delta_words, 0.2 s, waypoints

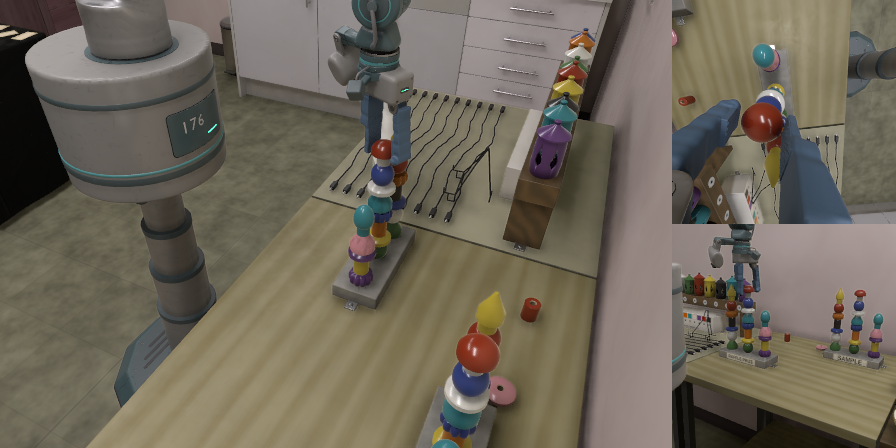R 71 456 795, 1 100 0, -64 0 76, 54. Base. Camera 731, 0 62 78, 100 0 0

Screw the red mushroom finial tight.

R left 8 near 11 ccw 27 close 1 B500499500
